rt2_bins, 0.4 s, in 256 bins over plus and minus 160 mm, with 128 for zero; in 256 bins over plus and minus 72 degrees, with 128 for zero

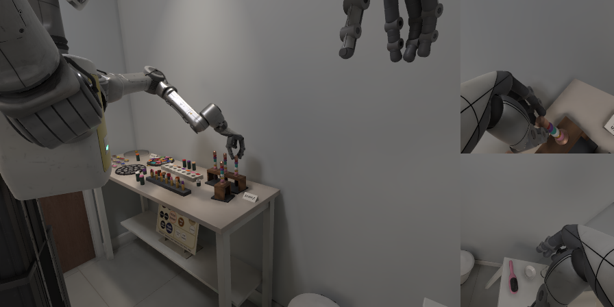R 499 -453 1338, 0 0 -100, 100 0 0, 104, tips 9 -10 133, 25 112 135, 7 113 135, -11 113 131. L 643 299 971, -1 -1 -100, -99 -12 1, 15, tips 16 -36 134, 26 -70 136, 7 -64 135, -11 -46 60. Base. Camera 169 -697 1298, 39 88 -27, 91 -42 -2

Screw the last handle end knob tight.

0 128 127 128 128 128 128 0 128 128 128 128 128 128 128 128 128 128 128 128 130 127 128 128 128 209 213 128 126 129 128 132 128 128 130 128 128 130 136 128 128 128
